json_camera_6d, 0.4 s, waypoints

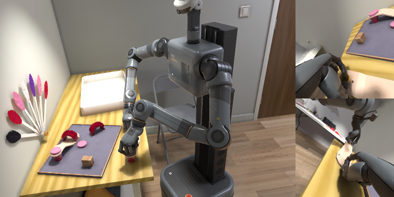R -92 193 1337, 5 99 15, -11 15 -98, 0, tips 35 77 94, 30 110 120, 6 40 65, -13 38 59. L -82 251 1105, 9 87 49, 65 -42 64, 9, tips 17 -27 107, 25 -63 108, 6 -44 69, -13 -41 61. Base. Camera 815, -8 -86 -50
{"right": {"position": [-0.092, 0.193, 1.337], "rotation": [0.992, -0.028, -0.120, -0.114, 0.154, -0.981], "gripper": 0.000, "thumb": [0.035, 0.077, 0.094], "index": [0.030, 0.110, 0.120], "middle": [0.006, 0.040, 0.065], "ring": [-0.013, 0.038, 0.059]}, "left": {"position": [-0.082, 0.251, 1.105], "rotation": [-0.759, -0.259, 0.597, 0.646, -0.421, 0.637], "gripper": 0.009, "thumb": [0.017, -0.027, 0.107], "index": [0.025, -0.063, 0.108], "middle": [0.006, -0.044, 0.069], "ring": [-0.013, -0.041, 0.061]}, "base": [0.000, 0.000, 0.000]}

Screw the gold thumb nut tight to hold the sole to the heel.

{"right": {"position": [-0.093, 0.196, 1.341], "rotation": [0.992, -0.026, -0.120, -0.113, 0.169, -0.979], "gripper": 0.000, "thumb": [0.036, 0.077, 0.094], "index": [0.029, 0.102, 0.123], "middle": [0.006, 0.040, 0.065], "ring": [-0.013, 0.037, 0.060]}, "left": {"position": [-0.087, 0.252, 1.107], "rotation": [-0.037, -0.495, 0.868, 0.996, -0.094, -0.011], "gripper": 0.006, "thumb": [0.018, -0.030, 0.107], "index": [0.026, -0.062, 0.107], "middle": [0.006, -0.044, 0.069], "ring": [-0.013, -0.040, 0.062]}, "base": [0.000, 0.000, 0.000]}
